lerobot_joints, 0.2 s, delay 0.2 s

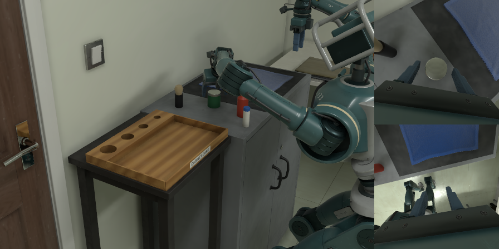R joints 155 59 -113 103 -50 115 -134, 327 -302 218, 0 0 -100, 0 -100 0, 46. L joints 118 13 -111 80 113 -54 15, 558 -41 62, 33 -36 -87, -74 -68 0, 79. Torso joints 258. Base. Camera -221 1447 767, 46 -76 -45, -85 -52 0
{"right_j1.pos": 154.8, "right_j2.pos": 59.1, "right_j3.pos": -113.3, "right_j4.pos": 103.3, "right_j5.pos": -50.3, "right_j6.pos": 114.8, "right_j7.pos": -133.6, "right_grip.pos": 42, "left_j1.pos": 118.3, "left_j2.pos": 13.2, "left_j3.pos": -110.9, "left_j4.pos": 79.7, "left_j5.pos": 112.6, "left_j6.pos": -54.3, "left_j7.pos": 14.6, "left_grip.pos": 72, "t1.pos": 258.0, "forward.pos": 0.0, "left.pos": 0.0, "turn_left.pos": 0.0}

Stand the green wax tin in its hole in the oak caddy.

{"right_j1.pos": 154.8, "right_j2.pos": 59.1, "right_j3.pos": -113.3, "right_j4.pos": 103.3, "right_j5.pos": -50.3, "right_j6.pos": 114.8, "right_j7.pos": -133.6, "right_grip.pos": 42, "left_j1.pos": 116.8, "left_j2.pos": 12.2, "left_j3.pos": -111.8, "left_j4.pos": 79.1, "left_j5.pos": 111.5, "left_j6.pos": -52.6, "left_j7.pos": 15.0, "left_grip.pos": 72, "t1.pos": 258.0, "forward.pos": 0.0, "left.pos": -0.1, "turn_left.pos": 0.0}
